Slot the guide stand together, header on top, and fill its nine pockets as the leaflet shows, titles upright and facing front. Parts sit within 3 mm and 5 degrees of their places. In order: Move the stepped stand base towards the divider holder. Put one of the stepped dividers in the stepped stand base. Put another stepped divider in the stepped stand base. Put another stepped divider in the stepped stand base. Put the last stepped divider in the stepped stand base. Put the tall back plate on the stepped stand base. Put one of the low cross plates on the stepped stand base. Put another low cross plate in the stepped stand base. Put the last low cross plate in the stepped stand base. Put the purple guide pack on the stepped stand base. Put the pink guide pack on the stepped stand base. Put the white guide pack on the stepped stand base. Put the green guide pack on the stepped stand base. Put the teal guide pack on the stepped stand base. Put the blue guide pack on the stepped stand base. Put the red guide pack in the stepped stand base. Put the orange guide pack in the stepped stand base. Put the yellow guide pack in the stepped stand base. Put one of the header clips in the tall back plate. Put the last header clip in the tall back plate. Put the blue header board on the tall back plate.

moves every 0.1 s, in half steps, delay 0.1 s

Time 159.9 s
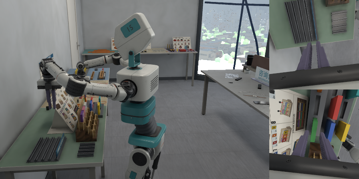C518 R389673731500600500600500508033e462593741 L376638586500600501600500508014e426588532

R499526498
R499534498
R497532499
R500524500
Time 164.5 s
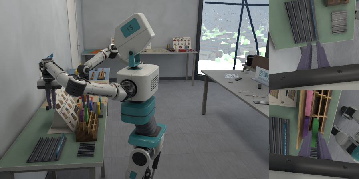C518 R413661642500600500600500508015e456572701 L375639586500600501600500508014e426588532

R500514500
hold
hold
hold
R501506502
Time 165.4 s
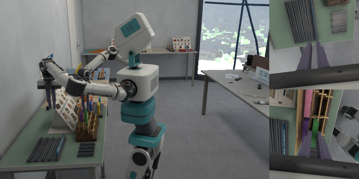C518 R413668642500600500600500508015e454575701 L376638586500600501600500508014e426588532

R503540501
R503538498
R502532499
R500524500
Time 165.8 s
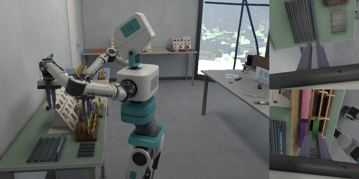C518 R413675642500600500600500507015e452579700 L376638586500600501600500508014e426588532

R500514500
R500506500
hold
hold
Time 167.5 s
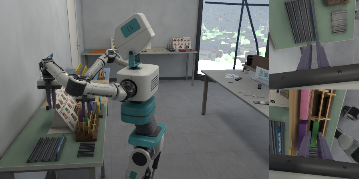C518 R413679642500600500600500507019e451581700 L376639586500600501600500508014e426588532

R501442502
R501416504
R501406516
R502408538
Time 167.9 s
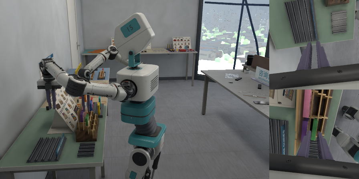C518 R413664643500600500600500508019e454575701 L376638586500600501600500508014e426588532

R503426561500500500503
R503452585e534472564
R505476599e533482570
R505492603e531496573
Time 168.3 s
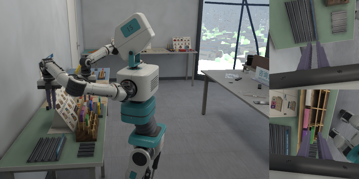C518 R414650658499600499600501508020e461567713 L376638586500600501600500508014e426588532

R503504604e530506572
R503514604e530510569
R505520603502500499503e530514565
R504524601e532516561
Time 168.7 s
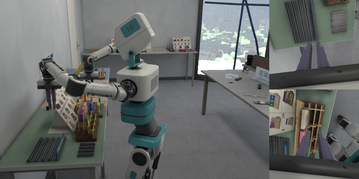C518 R414651681499600499600501508025e468568729 L376638586500600501600500508014e426588532

R504524601e532520558
R504524601e533522555
R505524603e534522550
R504524601e533522545
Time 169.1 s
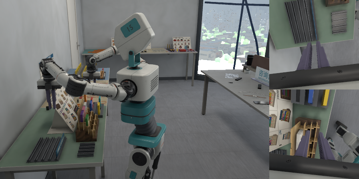C518 R415657704500600499600501508025e476572743 L376638586500600501600500508014e426588532

R504524601502500499504e532526543
R504524601e532526539
R504524601500500500505e530536540
R504524601e530544540
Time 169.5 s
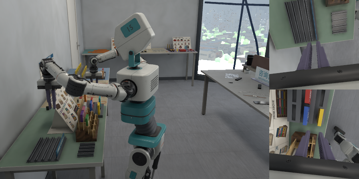C518 R416662727500600500600500508029e483578753 L376639586500600501600500508014e426588532

R504524601
R504524601
R504524601
R504528601
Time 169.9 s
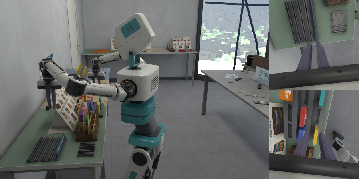C518 R416667749500600499600500508030e489586761 L376638586500600501600500508014e426588532

R503532600503500501504
R503536597
R503542583
R501546558
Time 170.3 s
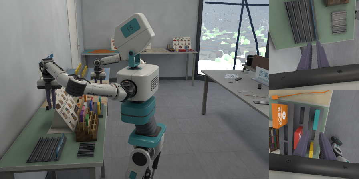C518 R417675771500600500600500508032e491593764 L376638586500600501600500508014e426588532

R500540532
R500528510
R498514501
hold
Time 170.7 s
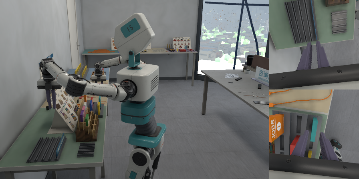C518 R417683777500600500600500508034e489598764 L376638586500600501600500508014e426588532

R500500500
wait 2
R499514498499498498500
R499528498
R500534500
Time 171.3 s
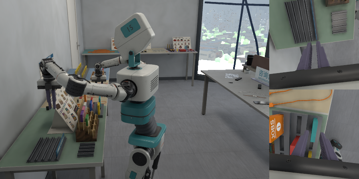C518 R417684777500600500600500509034e489599764 L376638586500600501600500508014e426588532

R498530501
R500522500
R500514500
hold
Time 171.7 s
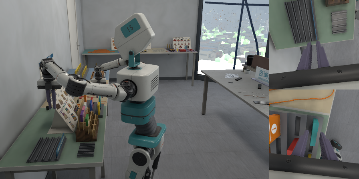C518 R417690777501600500600500509034e487602764 L376638586500600501600500508014e426588532

R500502500
R500500500500500500466
hold
hold
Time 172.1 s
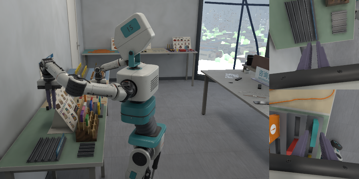C518 R417691777500600500600500509034e487602764 L376638586500600501600500508014e426588532

hold
hold
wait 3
R500478500
R500454500
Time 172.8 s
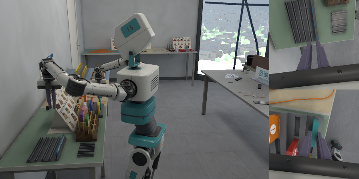C518 R417691777500600500600500509015e487602764 L376638586500600501600500508014e426588532

R499424498
R500406493
R498410465
R496426435
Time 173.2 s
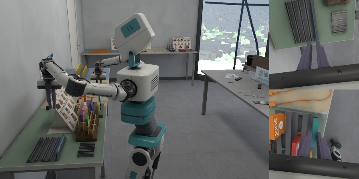C518 R417676776500600500600500509015e490596764 L376638586500600501600500508014e426588532

R494440417
R494452407
R494460402
R495462401e488468482
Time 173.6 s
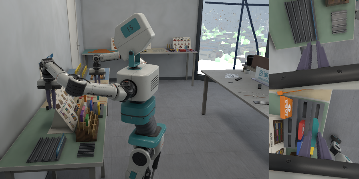C518 R416662759500600500600500509015e491589762 L376638586500600501600500508014e426588532

R494464400e483466478
R493466401e479470476
R493466401e475474474
R494464400e471472469
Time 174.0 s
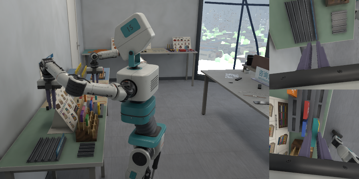C518 R415654737500600500600500509015e487582758 L376638586500600501600500508014e426588532

R494464400e471470464
R494464400e468472461
R493466401e468472457
R493464401
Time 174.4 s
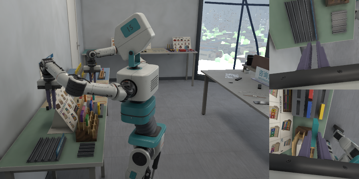C518 R414647715501600500600499509015e480576750 L376639586500600501600500508014e426588532

R493466401498502501500
R494470400
R493474398
R492480396e466478433
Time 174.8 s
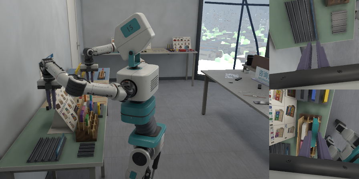C518 R413639693500600500600500508015e473570738 L376638586500600501600500508014e426588532

R492494396
R493512401
R496546423
R496576452
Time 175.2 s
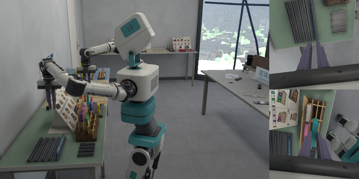C518 R411638670500600500600500508015e465568723 L376638586500600501600500508014e426588532

R498590479
R499588496e483528500
R500568500
R502544499
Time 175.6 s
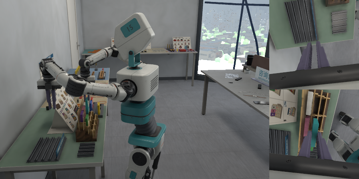C518 R411656663500600500600500508015e459574720 L376639586500600501600500508014e426588532

R500526500
R499514503
R501506502
hold
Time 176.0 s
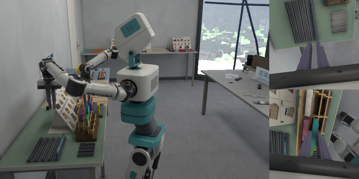C518 R411663663500600499600500508015e457577720 L376638586500600501600500508014e426588532

hold
hold
R500506500
R500514500
R502522499
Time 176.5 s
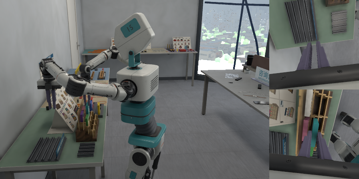C518 R411664664500600499600500508015e457577720 L376638586500600501600500508014e426588532

R503528501
R501536502
R500542500
R500540500
